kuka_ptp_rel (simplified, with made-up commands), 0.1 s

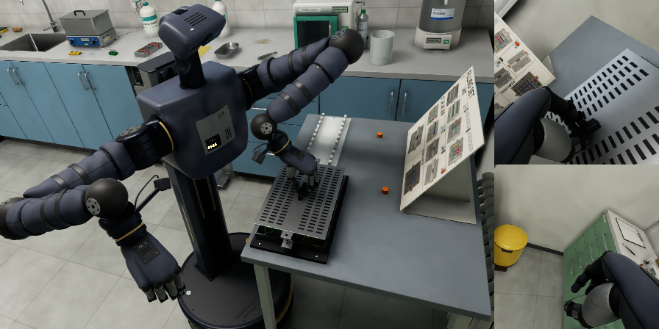R joints 107 88 -83 118 83 -78 31, 459 -401 1083, 0 0 -100, 100 0 0, 5, tips 15 33 124, 16 61 125, 6 44 74, -10 40 66, -21 39 59. L joints 118 18 -112 134 76 -90 139, 389 71 967, 0 1 -100, -91 -41 0, 7, tips 16 -35 124, 24 -57 126, 7 -57 126, -10 -42 56, -22 -41 51. Torso joints 653. Base. Camera 924 -531 1707, -62 48 -61, 68 72 -13

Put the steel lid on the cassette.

R: PTP_REL {A1 0.00, A2 0.08, A3 0.00, A4 0.00, A5 0.03, A6 0.04, A7 -0.07}
R: GRIP(4.9)
L: PTP_REL {A1 -0.33, A2 -0.33, A3 -0.22, A4 -0.03, A5 -0.34, A6 -0.01, A7 0.41}
L: GRIP(0.0)
